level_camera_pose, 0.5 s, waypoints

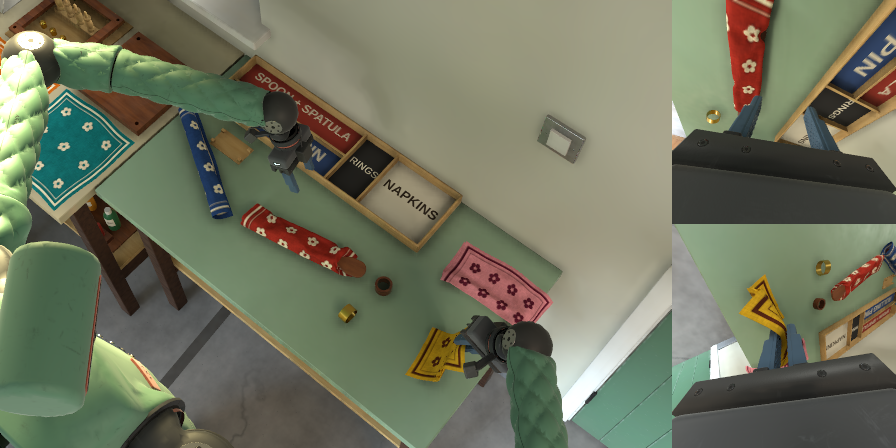R 260 1623 594, -41 85 33, -65 -53 54, 10. L -73 1665 1008, 21 96 -16, 46 4 89, 60. Base. Camera 1809, 0 88 47, 100 0 0
R565906398459585533435447554010 L482916502521596484546504589060 B500500500

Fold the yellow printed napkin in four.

R560891408477596518426471561000 L468919510526594479562501579060
